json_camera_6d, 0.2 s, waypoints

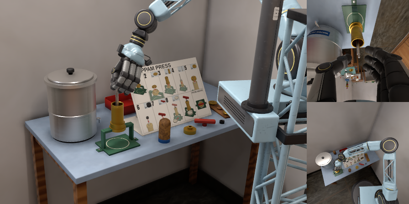R -139 -64 1462, -40 92 0, 54 23 -81, 37, tips 0 -30 176, 30 28 178, 0 30 179, -30 28 178. Camera 768, 3 -92 -38
{"arm": {"position": [-0.139, -0.064, 1.462], "rotation": [0.744, 0.325, 0.584, 0.536, 0.231, -0.812], "gripper": 0.037, "thumb": [0.000, -0.030, 0.176], "index": [0.030, 0.028, 0.178], "middle": [0.000, 0.030, 0.179], "ring": [-0.030, 0.028, 0.178]}}

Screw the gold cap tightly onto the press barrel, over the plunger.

{"arm": {"position": [-0.134, -0.087, 1.454], "rotation": [0.738, 0.311, 0.599, 0.540, 0.261, -0.801], "gripper": 0.058, "thumb": [0.000, -0.042, 0.176], "index": [0.030, 0.039, 0.178], "middle": [0.000, 0.042, 0.179], "ring": [-0.030, 0.039, 0.178]}}
